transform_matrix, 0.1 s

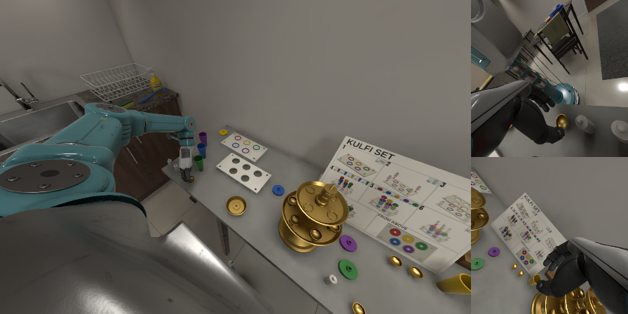R 409 -353 336, 1 0 -100, 98 20 1, 30, tips 15 25 124, 24 70 125, 6 70 125. L 321 492 55, 0 0 -100, 71 70 0, 43, tips 15 -18 124, 24 -76 126, 6 -76 125. Base. Head 39 46. Camera 107 51 621, 55 44 -72, 63 -78 0
right matrix: -0.199 0.980 0.007 0.409 0.980 0.199 0.005 -0.353 0.004 0.008 -1.000 0.336; gripper: 0.030; thumb: 0.015 0.025 0.124; index: 0.024 0.070 0.125; middle: 0.006 0.070 0.125
left matrix: -0.702 0.712 0.002 0.321 0.712 0.702 0.003 0.492 0.001 0.004 -1.000 0.055; gripper: 0.043; thumb: 0.015 -0.018 0.124; index: 0.024 -0.076 0.126; middle: 0.006 -0.076 0.125
base: 0.000 0.000 0.000
head: 0.675 0.797

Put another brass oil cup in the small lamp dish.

right matrix: -0.199 0.980 0.007 0.409 0.980 0.199 0.005 -0.353 0.003 0.007 -1.000 0.336; thumb: 0.015 0.026 0.124
left matrix: -0.703 0.711 0.003 0.321 0.711 0.703 0.004 0.492 0.001 0.005 -1.000 0.051; thumb: 0.015 -0.017 0.124; index: 0.024 -0.076 0.125
head: 0.674 0.797
